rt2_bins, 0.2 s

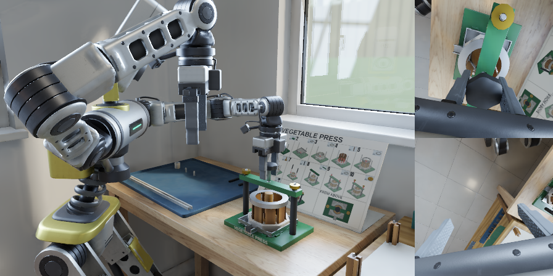R 330 -301 404, 0 0 -100, 0 100 0, 110. L 493 94 189, -1 0 -100, 64 77 0, 46. Base. Camera 421 -934 535, -11 97 -22, 99 11 -2

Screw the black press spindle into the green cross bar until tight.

0 128 128 128 128 128 128 0 128 128 128 128 128 128 121 128 128 128
